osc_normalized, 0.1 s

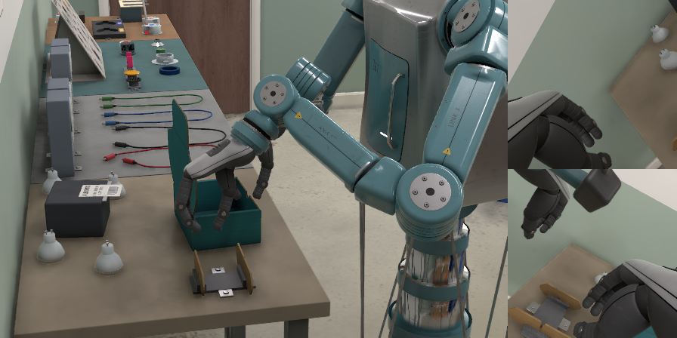R 412 87 150, 8 26 -96, 100 -8 6, 20, tips 15 29 124, 21 64 126, 4 64 125. L 508 238 167, 9 21 -97, -100 -3 -9, 20, tips 15 -29 124, 21 -65 126, 4 -64 125. Base. Camera 686 1420 724, -20 -91 -36, -98 21 0

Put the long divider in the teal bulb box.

[0.000, 0.000, -0.058, 0.000, 0.000, 0.000, 0.58, 0.000, 0.000, 0.000, 0.000, 0.000, 0.000, 0.000, 0.000, 0.000, 0.000, 0.001, -0.057, 0.000, 0.000, 0.000, 0.57, 0.000, 0.000, 0.000, 0.000, 0.000, 0.000, 0.000, 0.000, 0.000, 0.000, 0.000, 0.000]
